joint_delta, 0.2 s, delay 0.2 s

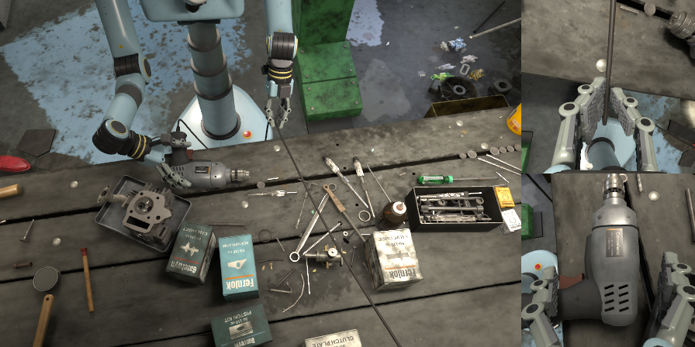R joints 39 -8 79 38 -107 112, 557 -23 75, -1 68 -74, 100 -4 -4, 104. L joints 9 5 134 11 -112 24, 430 231 76, 44 -10 -89, 24 -94 23, 5. Torso joints 396. Camera 1063 175 1019, -45 0 -90, 5 100 -2

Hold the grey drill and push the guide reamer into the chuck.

R500499500499500500500 L464668509564535502495
